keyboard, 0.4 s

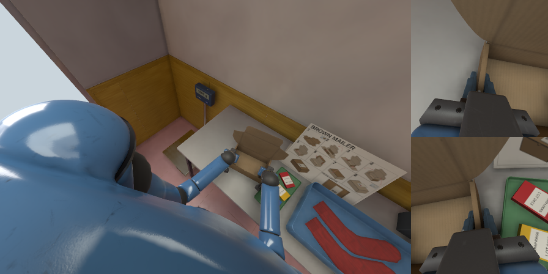R 380 828 320, 32 79 52, 85 0 -52, 21. L 187 828 436, 32 79 52, 85 0 -52, 17. Base. Camera 857, 0 82 57, 100 0 0

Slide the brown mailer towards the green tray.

R> a1 r2 z9 L> r2 z14
